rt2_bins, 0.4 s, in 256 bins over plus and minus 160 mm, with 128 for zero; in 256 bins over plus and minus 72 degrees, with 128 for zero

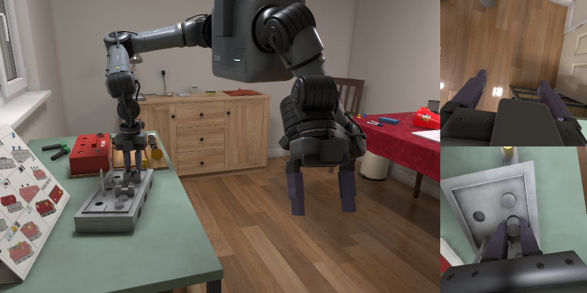R 399 -94 91, -1 0 -100, -90 44 1, 25. L 221 595 228, 16 42 -90, 98 -19 9, 94. Base. Camera 634 980 511, -45 -84 -31, -88 47 1

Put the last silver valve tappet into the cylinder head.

0 128 128 126 128 127 128 205 128 128 128 128 128 128 0 128 128 128
